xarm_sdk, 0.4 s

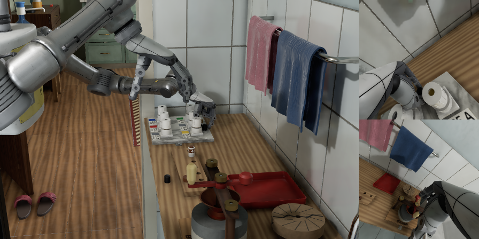R 536 -289 1169, 0 0 -100, 100 0 0, 104, tips 9 -10 133, 25 112 135, 7 113 135, -11 113 131. L 656 435 813, 0 0 -100, -98 -19 0, 8, tips 16 -34 134, 17 -68 135, 7 -48 68, -11 -46 60. Base. Camera 625 -1321 1492, -4 94 -35, 100 4 0
right.set_servo_cartesian([536.1, -289.0, 1168.7, -179.9, 0.0, 90.0])
right.set_gripper_position(850)
right.move_thumb(8.8, -10.0, 133.1)
right.move_index(24.9, 112.2, 134.9)
right.move_middle(6.5, 112.7, 135.3)
right.move_ring(-11.4, 113.1, 131.3)
left.set_servo_cartesian([655.7, 434.7, 813.4, 179.9, -0.1, -79.1])
left.set_gripper_position(67)
left.move_thumb(15.9, -34.0, 133.6)
left.move_index(16.7, -68.4, 135.3)
left.move_middle(6.8, -48.4, 68.2)
left.move_ring(-11.0, -46.2, 59.8)
base.move(0.0, 0.0, 0.0)

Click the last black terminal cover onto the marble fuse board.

right.set_servo_cartesian([536.5, -288.9, 1168.3, -179.8, 0.0, 90.0])
left.set_servo_cartesian([656.0, 434.9, 817.9, 179.9, -0.1, -79.2])
left.set_gripper_position(149)
left.move_thumb(14.6, -26.1, 133.6)
left.move_index(15.8, -74.4, 135.3)
left.move_middle(6.8, -47.1, 78.2)
left.move_ring(-11.0, -44.2, 69.0)
base.move(0.0, 0.1, 0.0)
